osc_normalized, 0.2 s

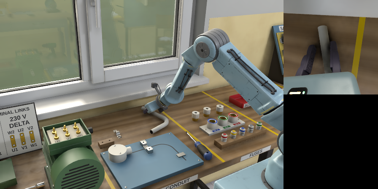R 708 150 19, 69 20 -70, 28 -96 0, 34. Base. Camera -311 760 651, 80 -43 -42, -47 -88 1

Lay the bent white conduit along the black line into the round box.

[0.010, 0.007, -0.013, 0.000, 0.000, 0.000, 0.06, 0.000, 0.000, 0.000]
